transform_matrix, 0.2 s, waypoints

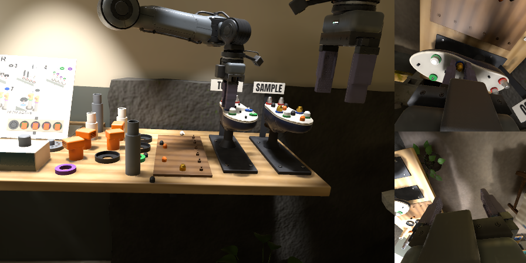R 525 -100 286, 0 0 -100, 0 -100 0, 94. L 416 294 179, -1 0 -100, -14 99 0, 23. Base. Camera 239 -600 345, 10 96 -27, 99 -8 6
right matrix: 1.000 0.000 0.000 0.525 0.000 -1.000 0.000 -0.100 0.000 0.000 -1.000 0.286; gripper: 0.094
left matrix: -0.990 -0.144 -0.007 0.416 -0.144 0.990 -0.003 0.294 0.008 -0.002 -1.000 0.179; gripper: 0.023
base: 0.000 0.000 0.000

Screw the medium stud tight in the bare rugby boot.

right matrix: 1.000 0.000 0.000 0.525 0.000 -1.000 0.000 -0.101 0.000 0.000 -1.000 0.286
left matrix: -0.877 -0.480 -0.006 0.415 -0.480 0.877 -0.005 0.293 0.008 -0.002 -1.000 0.179
